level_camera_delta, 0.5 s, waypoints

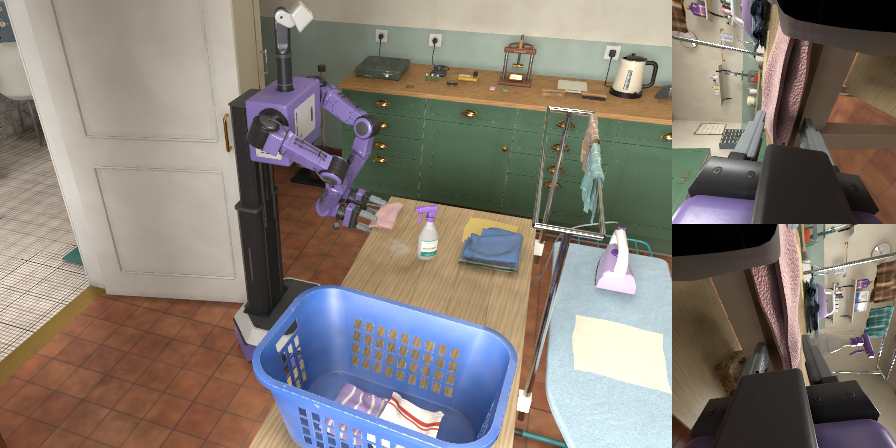R 146 1235 1984, 92 20 -33, 19 -98 -7, 50. L 192 1236 2110, 92 21 -33, -20 98 7, 51. Base. Camera 2032, 0 53 85, 100 1 0

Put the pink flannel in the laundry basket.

R498492500499500494482 L496493501498500494483 B500500500
